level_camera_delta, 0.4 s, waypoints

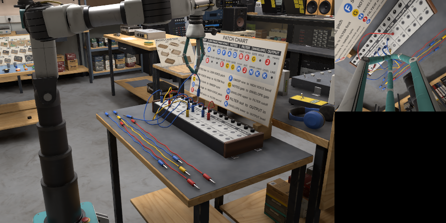R 117 326 1449, 0 100 0, -73 0 -68, 0, tips 0 -3 200, 5 3 202, -6 4 201. Base. Camera 607, -1 34 94, 100 2 0

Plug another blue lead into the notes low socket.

R507503520500498500514t500512495i480488490m518490491 B501500500
